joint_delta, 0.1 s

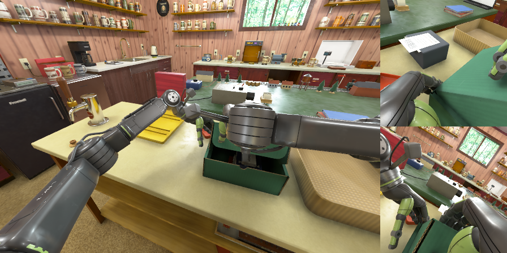R joints 106 26 -83 119 -133 97 -82, 498 -25 170, 44 11 -89, 90 -14 42, 53, tips 15 12 124, 21 80 125, 4 81 125, -13 81 122, -27 83 109. L joints 82 21 -62 60 107 -74 12, 565 7 81, -49 -47 -74, -77 63 11, 96, tips 15 12 123, 21 -106 124, 3 -106 125, -13 -106 122, -28 -104 102. Torso joints 244. Base. Head 10 32. Camera 111 15 415, 84 14 -53, 17 -99 0

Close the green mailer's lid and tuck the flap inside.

R500500499500498500500485t499505500i500500500m500500500r500500500l500500500 L500500500500501499498500t500500500i501498499m500500500r500500500l500500500 B500500500
